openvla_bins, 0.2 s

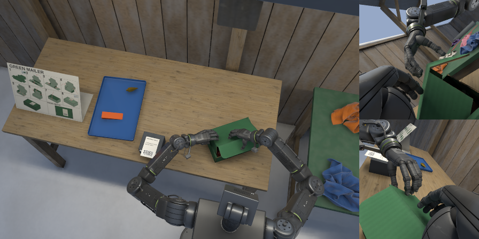R 287 118 1734, -29 53 80, -72 -67 19, 71, tips 13 -2 104, 18 81 106, 3 81 106, -11 81 102, -24 82 89. L 172 112 1777, 61 16 78, -75 43 50, 44, tips 13 -11 104, 18 -68 106, 3 -68 105, -11 -68 103, -23 -70 92. Base. Camera 2594, -2 -43 -90

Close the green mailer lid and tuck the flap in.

129 130 131 129 127 127 224 128 128 128 128 128 128 128 128 128 128 128 128 128 128 128 127 128 127 128 128 128 138 128 128 128 128 128 128 128 128 128 128 128 128 128 128 128 128 128 128
